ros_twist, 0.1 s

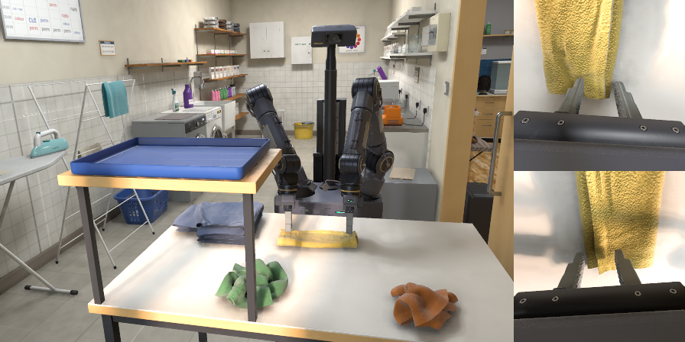R 475 -113 836, 19 2 -98, 97 11 19, 43. L 463 97 837, 19 0 -98, -98 0 -19, 43. Base. Camera 1808 97 1415, -94 -22 -27, -22 97 -3

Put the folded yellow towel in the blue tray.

right_twist: {linear: {x: 0.007, y: 0.018, z: -0.042}, angular: {x: 0.00, y: 0.12, z: 0.04}}
right_gripper: {position: 0.043}
left_twist: {linear: {x: 0.004, y: -0.010, z: -0.041}, angular: {x: 0.01, y: 0.07, z: 0.00}}
left_gripper: {position: 0.043}
cmd_vel: {linear: {x: 0.000, y: 0.000}, angular: {z: 0.00}}
